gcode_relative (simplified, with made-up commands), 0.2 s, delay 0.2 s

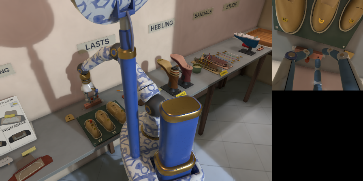R 498 321 104, -2 0 -100, -10 100 1, 29, tips 0 -23 146, 20 11 146, -20 12 146. Base. Camera -580 266 922, 78 -20 -59, -29 -96 -5

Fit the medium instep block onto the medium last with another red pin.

G91 G1 X20.3 Y-2.2 Z-3.5 A0.0 B-0.2 C-4.6 S29.4
